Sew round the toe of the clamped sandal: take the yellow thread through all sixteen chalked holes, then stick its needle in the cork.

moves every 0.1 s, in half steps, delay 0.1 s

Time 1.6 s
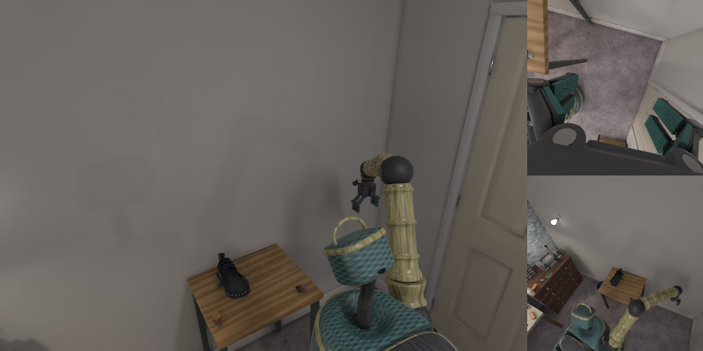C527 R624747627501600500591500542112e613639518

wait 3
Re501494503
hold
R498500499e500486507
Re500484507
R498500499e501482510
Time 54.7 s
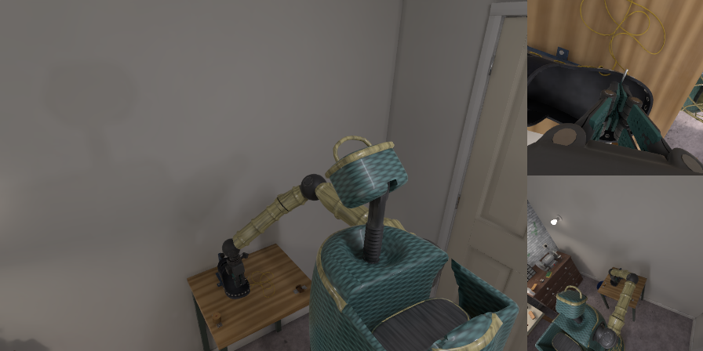C527 R456807560509599506553500415001e546676563

R500508500
R501510498e503510502
R500508500
hold
R499500502500502500510
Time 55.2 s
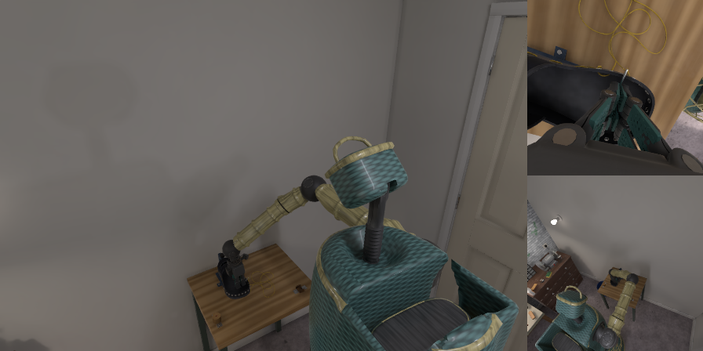C527 R456809560509599506553500415001e546678563

R500500500500502500506
hold
hold
hold
R500492500502500497500
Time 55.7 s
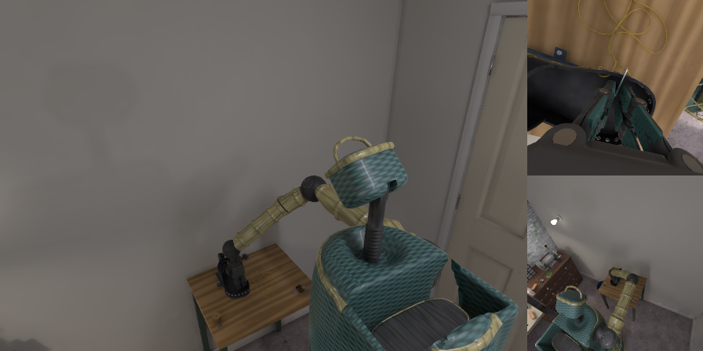C527 R456809560509599506552500415012e546678563

R502480501505500491500
R503466502509500485500
R510458503515500476500e464466471
R515464509518500471500e454474465
R521478512520500468500e449484460
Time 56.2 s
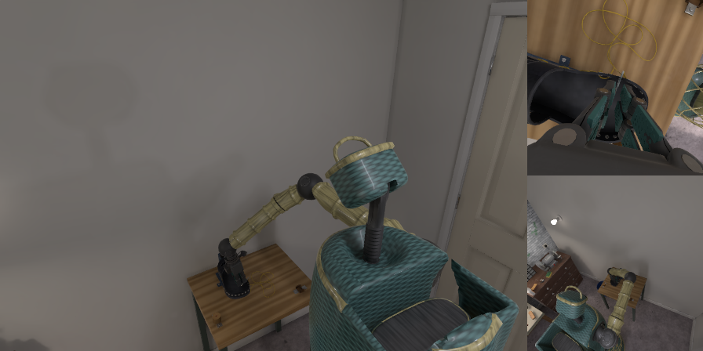C527 R457801561522597514553500415012e539672557

R524486515521500466500e446496458
R526490516521500466500e449500457
R524494515520500468500e450508458
R524498515518500471500e456516464
R517502510513498478500e467518473
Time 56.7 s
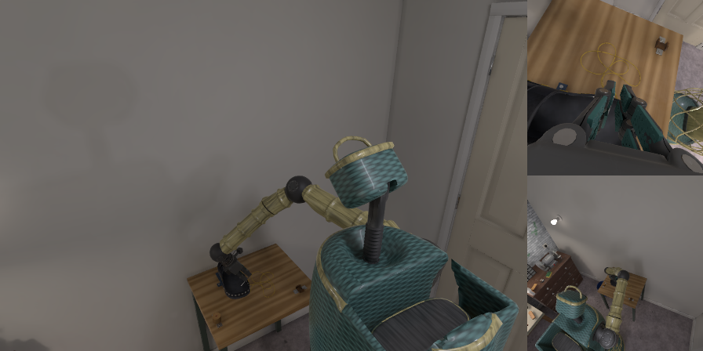C527 R464798565550581531552500415012e526672547

R510502506511498486500
R505500503
R503500502502500497500
R502500501
hold
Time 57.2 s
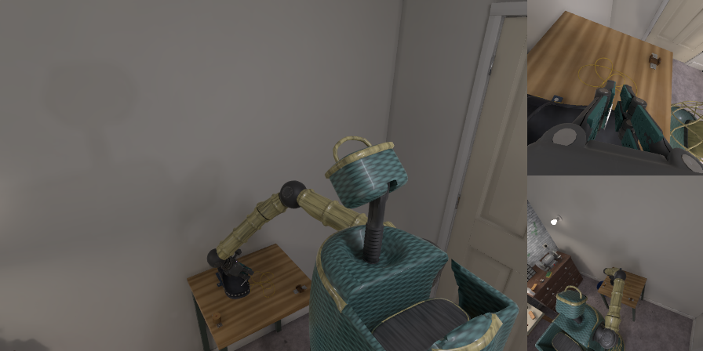C527 R466799566556575535553500415012e523674545

hold
hold
R504504500
R506508501
R507510504499500502500
R505510503
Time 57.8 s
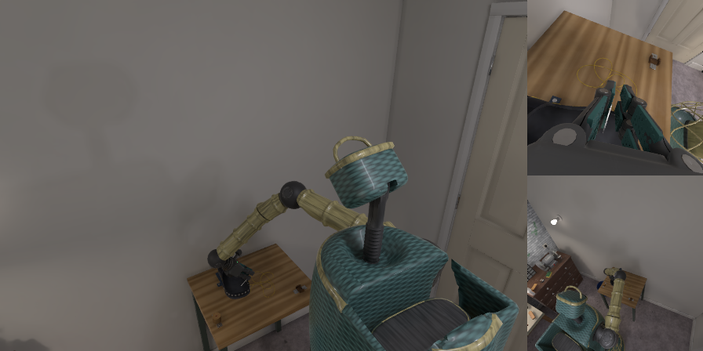C527 R466800566555575535553500415012e523674545

R503506502
hold
R500500500500500500488
hold
hold
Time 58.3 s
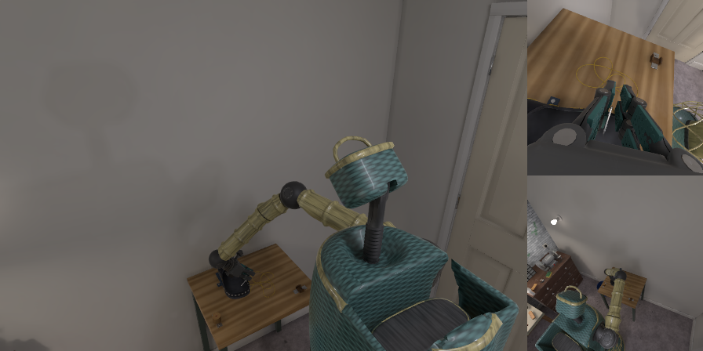C527 R467801567555576535553500415007e524675545

hold
hold
hold
R504496500498500503500
R508492502495500509500
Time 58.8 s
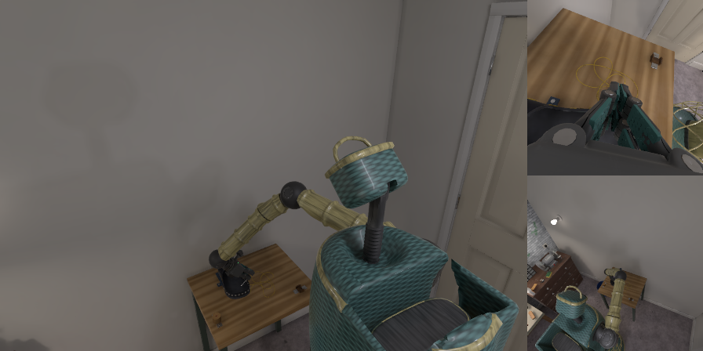C527 R468801567554577534553500415001e524674546

R514486508491500515500
R522482513487500518500e561466546
R531480519485500521500e576464556
R539486524487502522500e578464552
R543494526491502515500e567478543
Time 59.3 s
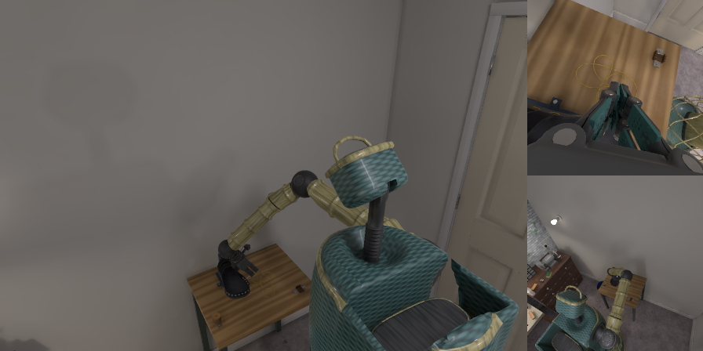C527 R475797572539589525553501415001e540665557

R541504525495500509500
R526516516
R509520505
R498518499
R498510499500500500500
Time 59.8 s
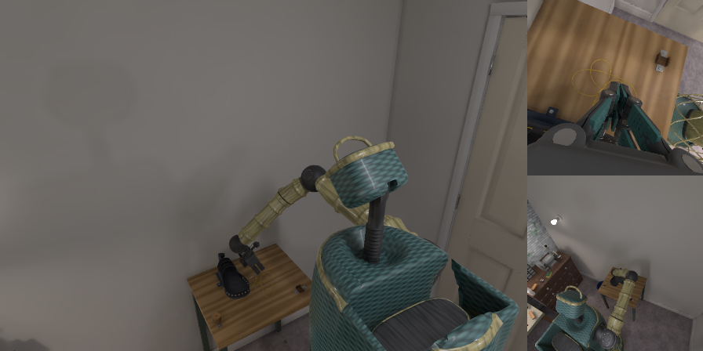C527 R480800574537590524553500415001e545665561

R500506500
hold
hold
hold
hold
